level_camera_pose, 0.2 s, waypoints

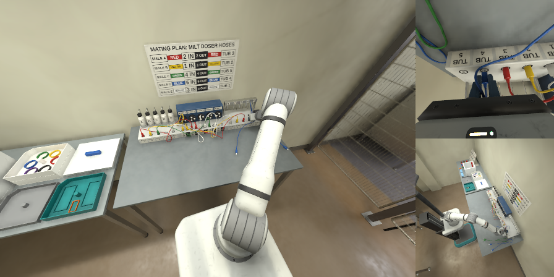R 330 668 838, -14 70 70, -98 1 -21, 14. Base. Head -17 47. Camera 747, 0 73 68, 100 0 0
R582667459486570570402501479014 B500500500 E500500

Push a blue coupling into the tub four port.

R582668459486571569402501479000 E500499
